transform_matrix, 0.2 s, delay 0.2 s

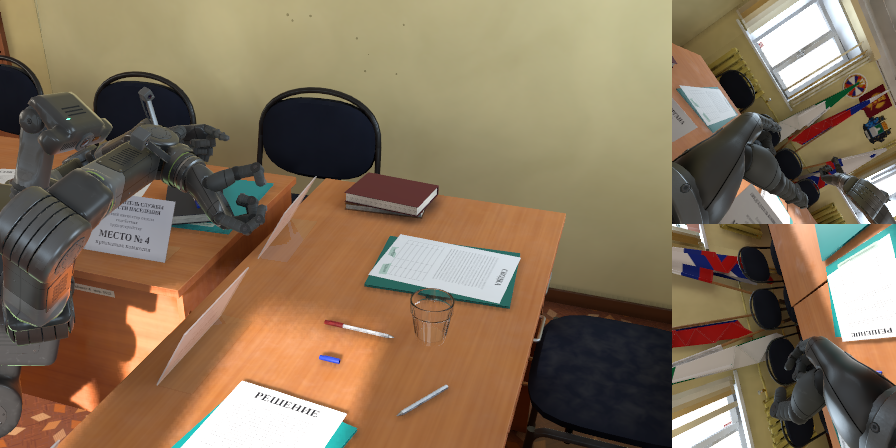R 461 -376 396, 85 -49 18, -22 -65 -73, 17, tips 17 24 107, 17 68 108, 6 43 74, -10 40 66, -21 39 60. L 452 68 332, -14 -97 17, -99 14 -2, 72, tips 15 12 123, 15 -106 124, 6 -43 74, -10 -40 66, -21 -39 60. Camera 161 -1347 865, 35 82 -46, 92 -40 -1
right matrix: -0.475 -0.218 0.853 0.461 -0.586 -0.645 -0.491 -0.376 0.657 -0.732 0.179 0.396; gripper: 0.017; thumb: 0.017 0.024 0.107; index: 0.017 0.068 0.108; middle: 0.006 0.043 0.074; ring: -0.010 0.040 0.066; little: -0.021 0.039 0.060
left matrix: 0.007 -0.990 -0.141 0.452 0.175 0.140 -0.975 0.068 0.985 -0.018 0.174 0.332; gripper: 0.072; thumb: 0.015 0.012 0.123; index: 0.015 -0.106 0.124; middle: 0.006 -0.043 0.074; ring: -0.010 -0.040 0.066; little: -0.021 -0.039 0.060

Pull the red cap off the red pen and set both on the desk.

right matrix: -0.583 -0.258 0.770 0.475 -0.672 -0.379 -0.636 -0.360 0.456 -0.889 0.047 0.368; gripper: 0.014; thumb: 0.017 0.026 0.107; index: 0.017 0.067 0.108
left matrix: 0.005 -0.990 -0.142 0.452 0.175 0.141 -0.975 0.068 0.985 -0.020 0.174 0.332; middle: 0.006 -0.043 0.075
